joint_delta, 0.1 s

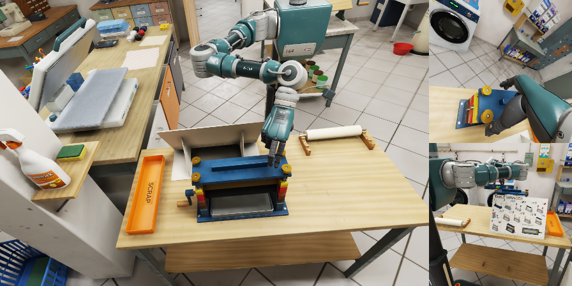R joints 88 40 -85 98 52 -89 82, 624 -144 1114, 0 0 -100, 90 -43 0, 96, tips 15 -10 124, 22 101 126, 6 102 125, -10 40 66, -22 39 59. Torso joints 793. Base. Camera 1090 -277 1630, -70 -10 -71, -4 99 -10

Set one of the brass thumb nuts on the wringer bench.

Rt500498500i501505498m501504500r500501500l500500500 B500500500
